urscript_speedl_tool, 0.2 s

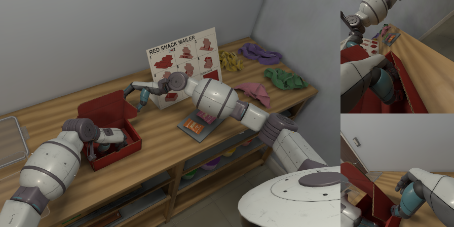R -97 916 833, -53 63 -57, -73 1 69, 48, tips 19 23 153, 29 92 154, 6 92 154. L -145 1011 673, -7 99 12, -83 1 -55, 38, tips 20 -28 152, 30 -87 153, 6 -86 153. Base. Camera 1034, 7 75 66, 100 -10 0

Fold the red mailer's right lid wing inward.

speedl(in_tool([0.088, -0.048, 0.030, -0.44, 0.13, 0.35]), a=5) # right
rq_move(140) # right
set_thumb([0.000, 0.000, 0.000]) # right
set_index([0.000, 0.000, 0.000]) # right
set_middle([0.000, 0.000, 0.000]) # right
speedl(in_tool([0.000, 0.000, 0.000, 0.00, 0.00, 0.00]), a=5) # left
rq_move(209) # left
set_thumb([0.000, 0.000, 0.000]) # left
set_index([0.000, 0.000, 0.000]) # left
set_middle([0.000, 0.000, 0.000]) # left
set_base([0.000, 0.000, 0.00])
